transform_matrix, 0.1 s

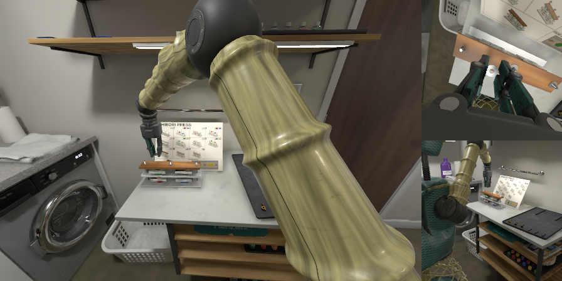R 790 140 191, -1 -1 -100, -9 -100 1, 21. Base. Camera 141 -17 539, 89 -16 -43, -18 -98 0
matrix: 0.996 -0.093 -0.006 0.790 -0.093 -0.996 -0.011 0.140 -0.005 0.012 -1.000 0.191; gripper: 0.021
base: 0.000 0.000 0.000

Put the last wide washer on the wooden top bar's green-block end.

matrix: 0.996 -0.094 -0.001 0.811 -0.094 -0.996 -0.004 0.191 0.000 0.004 -1.000 0.184; gripper: 0.019
